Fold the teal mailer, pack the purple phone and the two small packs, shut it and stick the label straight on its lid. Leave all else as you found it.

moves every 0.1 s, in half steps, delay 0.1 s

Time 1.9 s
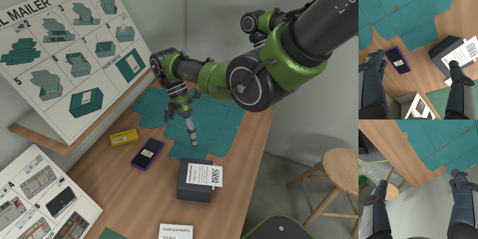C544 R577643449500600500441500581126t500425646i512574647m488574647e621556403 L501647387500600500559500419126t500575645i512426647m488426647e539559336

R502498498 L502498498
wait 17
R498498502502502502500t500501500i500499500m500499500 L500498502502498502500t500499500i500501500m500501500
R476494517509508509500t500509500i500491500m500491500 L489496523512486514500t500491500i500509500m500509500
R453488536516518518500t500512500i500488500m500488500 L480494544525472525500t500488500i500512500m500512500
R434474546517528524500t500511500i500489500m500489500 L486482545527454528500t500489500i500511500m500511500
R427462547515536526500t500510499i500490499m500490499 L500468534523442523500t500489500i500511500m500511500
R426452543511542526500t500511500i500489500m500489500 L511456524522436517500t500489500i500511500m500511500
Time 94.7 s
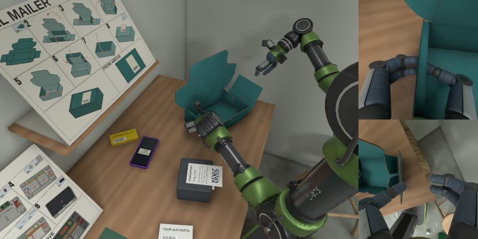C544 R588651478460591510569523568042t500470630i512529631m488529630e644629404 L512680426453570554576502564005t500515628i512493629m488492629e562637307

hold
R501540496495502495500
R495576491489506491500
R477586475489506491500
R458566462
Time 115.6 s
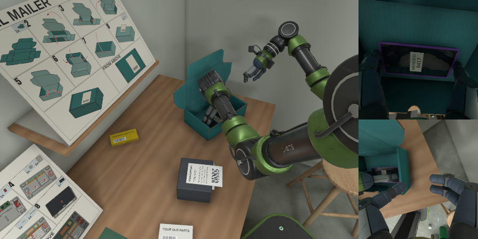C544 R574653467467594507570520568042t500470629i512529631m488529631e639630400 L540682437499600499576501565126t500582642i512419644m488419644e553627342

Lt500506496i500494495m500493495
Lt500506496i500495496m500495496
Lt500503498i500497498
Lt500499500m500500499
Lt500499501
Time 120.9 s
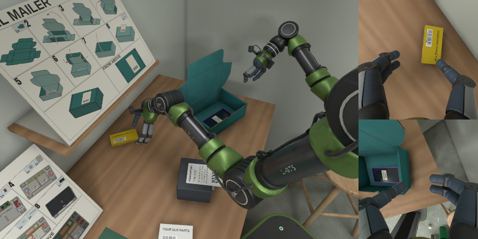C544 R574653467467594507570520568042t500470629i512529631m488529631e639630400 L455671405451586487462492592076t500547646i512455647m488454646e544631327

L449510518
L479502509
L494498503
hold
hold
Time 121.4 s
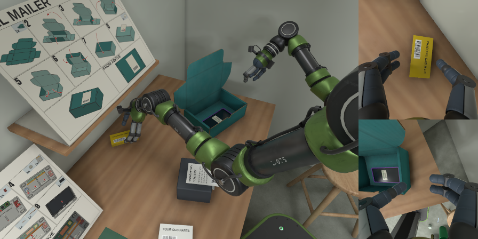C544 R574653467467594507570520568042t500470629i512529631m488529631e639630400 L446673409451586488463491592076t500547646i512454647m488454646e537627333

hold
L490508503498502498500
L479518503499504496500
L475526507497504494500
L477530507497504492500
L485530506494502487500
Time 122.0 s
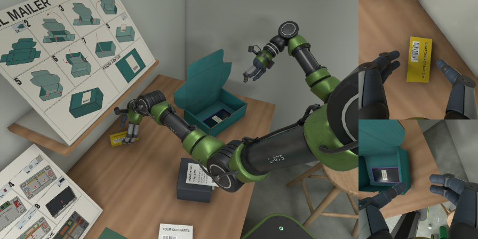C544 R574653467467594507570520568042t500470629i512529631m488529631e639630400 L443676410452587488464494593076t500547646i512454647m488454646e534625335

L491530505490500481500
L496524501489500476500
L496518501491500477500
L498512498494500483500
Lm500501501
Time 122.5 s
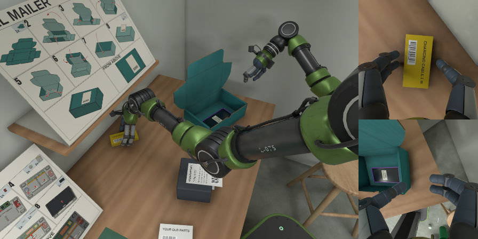C544 R574653467467594507570520568042t500470629i512529631m488529631e639630400 L441681411465592482464505593076t500547646i512454647m488453646e527619341

hold
hold
Lt500496500i500504500m500504500
Lt500495500i500505500m500505500
hold
Lt500495500i500505500m500505500
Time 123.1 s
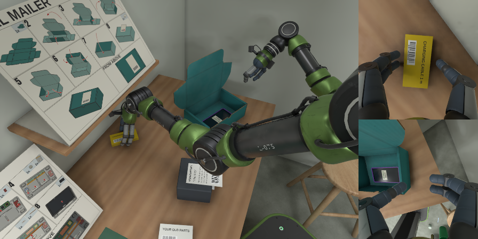C544 R574653467467594507570520568042t500470629i512529631m488529631e639630400 L441681411466593482465505593074t500546645i512457647m488454647e525618342

Lt500494500i500505500m500505500
Li500505500
Lt500500501i500505500m500505500
Li500505500m500505500
Lt500501500i500505500m500505500
Li500505500m500505500
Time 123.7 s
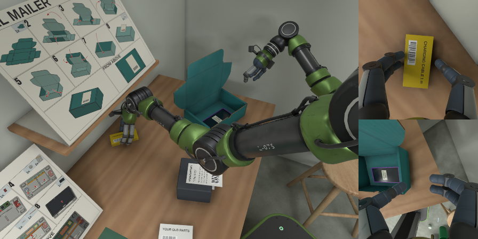C544 R575653467467594507570520568042t500470629i512529631m488529631e639630400 L441681411466593482465505593065t500544646i512465647m488459646e525618342

Li500505500m500505500
Li500505500
Li500505500m500505500
Li500505500
Li500505500m500505500
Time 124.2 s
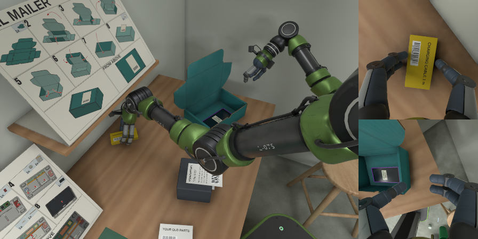C544 R574653467467594507570520568042t500470629i512529631m488529631e639630400 L441681411467593482465505593062t500545645i512472647m488460646e525617342

Li500505500m500500501
Li500505500
Li500505500
Lt500496500i500502499m500503500
Lt500492500i500504498m500506499
Lt500488500i500506498m500509499
Li500507498
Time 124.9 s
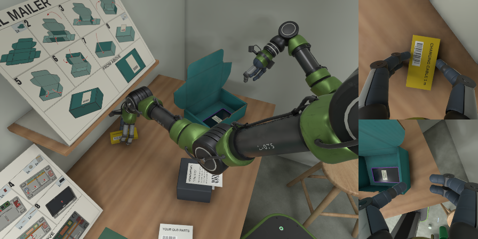C544 R574653467467594507570520568042t500470629i512529631m488529631e639630400 L441681411467593482465506593059t500544645i512476647m488461647e525617343

L505508495t500488499i500509498
L505502495501500504500t500488499i500511497
L507494493504500513500i500512497
L511480493508500519500
L515466492511500526500t500490499m500503500
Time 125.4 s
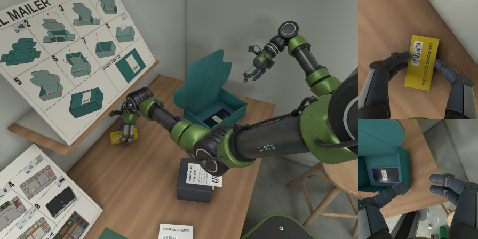C544 R574653467467594507570520568042t500470629i512529631m488529631e639630400 L441681411465592483465504593051t500540645i512476647m488469646e526619341

L520452488511500524500t500490499m500505500
L522446489511500522500
L515456490
L509474495i500513497m500505499
hold
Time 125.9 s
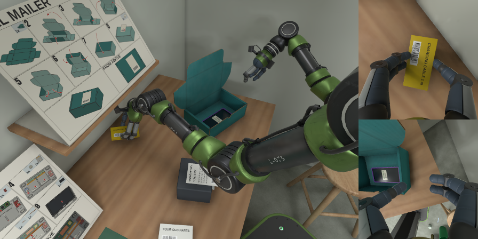C544 R574653467467594507570520568042t500470629i512529631m488529631e639630400 L444672409451587489465492593048t500538645i512477647m488469646e535626334

hold
hold
hold
L502498498
hold
hold
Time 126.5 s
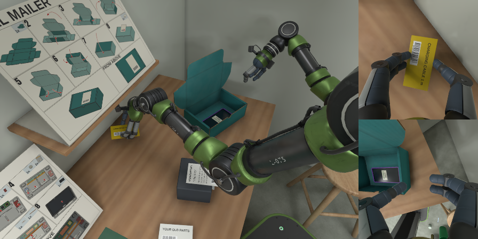C544 R574653467467594507570520568042t500470629i512529631m488529631e639630400 L444671409450586489465491593047t500538645i512477647m488469646e536626334

hold
L502498498
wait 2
L545490481
L587482469
L625472470496510498500
L637464483493522495500
L641462500491534493500
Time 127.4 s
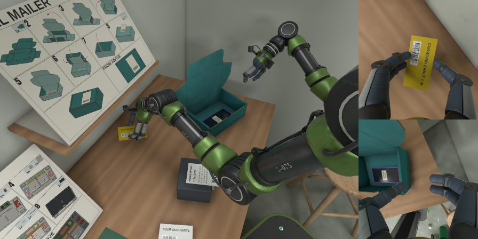C544 R574653467467594507570520568042t500470629i512529631m488529631e639630400 L455669406451586490466492594047t500538645i512477647m488469646e543631328

L640464512489540491500
L639464518489546489500
L637462517489550491500
L637464517489552491500
L637468517489554491500
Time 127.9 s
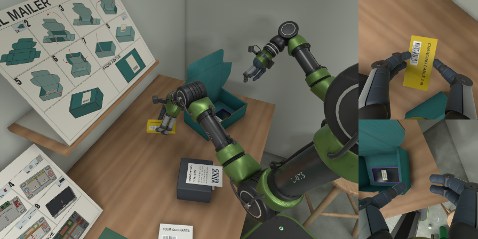C544 R574653467467594507570520568042t500470629i512529631m488529631e639630400 L484662408454589497493500600047t500538645i512477647m488469646e554635320

L639476520491556491500
L639482520491558493500
L639488520493558493500
L639492520493560493500
L641496520495562493500
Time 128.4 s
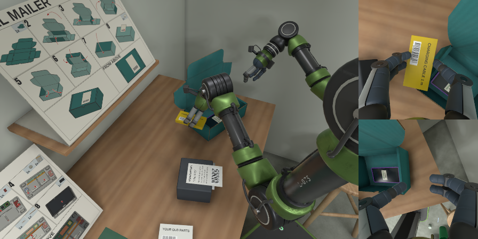C544 R574653467467594507570520568042t500470629i512529631m488529631e639630400 L512657412459591508532506594047t500538645i512477647m488469646e559636316

L640498522497562496500
L635498531499560496500
L625498548499556496500
L593502578499538496500
L557506606
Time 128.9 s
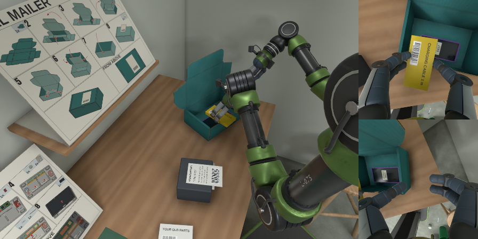C544 R574653467467594507570520568042t500470629i512529631m488529631e639630400 L540656419468592521569507572047t500538645i512477647m488469646e562636315

L520510626500508498500
L500512627
L494526592
L496544548
L498560514
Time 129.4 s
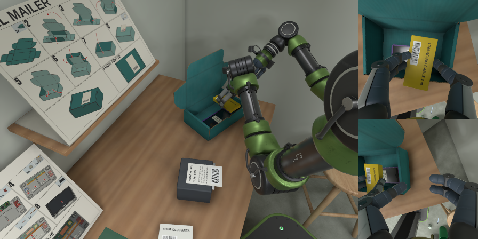C544 R574653468467594507571520568042t500470629i512529631m488529631e639630400 L547659442471593523575507565047t500538645i512477647m488469646e561631335

L498566500
L499566496
L499562496
L498552498
L500538498
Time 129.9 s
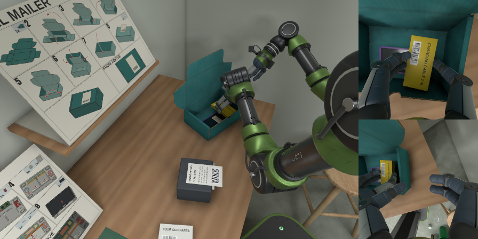C544 R575653467467594507570520568042t500470629i512529631m488529631e639630400 L547672444471593524575507566047t500538645i512477647m488469646e561631334

L500524498
L500514498
hold
hold
hold
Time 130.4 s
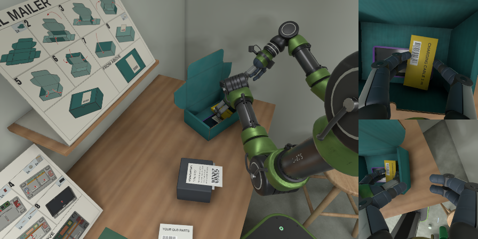C544 R575653467467594507570520568042t500470629i512529631m488529631e639630400 L546677444471592525575506566047t500538645i512478647m488469646e561631333

hold
Lt500495500i500507499m500502500
Lt500499500i500500501m500500501
Lt500501500i500498500m500498500
Lt500503500i500497500m500497500
Lt500504500i500495500m500496500
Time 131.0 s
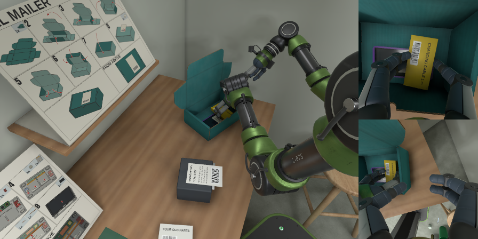C544 R574653467467594507570520568042t500470629i512529631m488529631e639630400 L546677444471592525575506565049t500539645i512477647m488468647e561631333

Lt500508500i500486500m500492500
Lt500510500i500477500m500492500
Lt500510500i500476500
Li500490499m500494500
Lt500505499i500499500m500494500
